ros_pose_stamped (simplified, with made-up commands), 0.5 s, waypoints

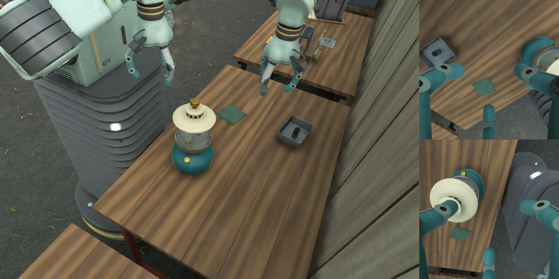R 320 -72 373, 1 0 -100, -94 33 -1, 89, tips 0 -53 147, 45 26 147, -46 26 147. L 601 99 339, 0 0 -100, -21 -98 0, 72, tips 0 44 147, 38 -22 146, -38 -22 146. Base. Camera 707 -574 790, -26 63 -73, 88 46 7
right_pose: {position: {x: 0.3197, y: -0.0715, z: 0.3732}, orientation: {x: -0.578, y: 0.816, z: -0.002, w: 0.004}}
right_gripper: {position: 0.0892}
right_thumb: {thumb_x: 0.0000, thumb_y: -0.0527, thumb_z: 0.1465}
right_index: {index_x: 0.0455, index_y: 0.0265, index_z: 0.1466}
right_middle: {middle_x: -0.0456, middle_y: 0.0260, middle_z: 0.1468}
left_pose: {position: {x: 0.6008, y: 0.0992, z: 0.3387}, orientation: {x: -0.994, y: 0.106, z: 0.000, w: 0.000}}
left_gripper: {position: 0.0723}
left_thumb: {thumb_x: 0.0000, thumb_y: 0.0443, thumb_z: 0.1466}
left_index: {index_x: 0.0382, index_y: -0.0221, index_z: 0.1464}
left_middle: {middle_x: -0.0382, middle_y: -0.0221, middle_z: 0.1463}
base: {forward: 0.0000, left: 0.0000, turn_left: 0.000}

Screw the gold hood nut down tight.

right_pose: {position: {x: 0.2983, y: -0.0819, z: 0.3814}, orientation: {x: -0.578, y: 0.816, z: -0.002, w: 0.000}}
right_gripper: {position: 0.0901}
right_thumb: {thumb_x: 0.0000, thumb_y: -0.0531, thumb_z: 0.1464}
right_index: {index_x: 0.0459, index_y: 0.0268, index_z: 0.1466}
right_middle: {middle_x: -0.0462, middle_y: 0.0260, middle_z: 0.1466}
left_pose: {position: {x: 0.6010, y: 0.0993, z: 0.3385}, orientation: {x: -0.994, y: 0.106, z: 0.000, w: 0.001}}
left_gripper: {position: 0.0730}
left_thumb: {thumb_x: 0.0000, thumb_y: 0.0446, thumb_z: 0.1466}
left_index: {index_x: 0.0382, index_y: -0.0226, index_z: 0.1464}
left_middle: {middle_x: -0.0391, middle_y: -0.0226, middle_z: 0.1463}
base: {forward: 0.0001, left: -0.0002, turn_left: 0.000}
